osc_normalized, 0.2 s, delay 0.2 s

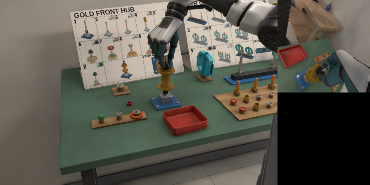R 458 -429 144, 0 0 -100, 26 97 1, 5, tips 16 33 124, 16 60 125, 7 45 63, -10 43 56, -22 42 51. Base. Camera 164 245 458, 44 -75 -50, -87 -49 -4

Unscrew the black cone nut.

[-0.003, -0.001, 0.002, 0.002, -0.002, 0.010, 1.00, -0.001, 0.006, -0.002, 0.000, 0.000, 0.000, 0.000, 0.000, 0.000, 0.000, 0.000, 0.000, 0.000, 0.000, 0.000, 0.000, 0.000, 0.000]
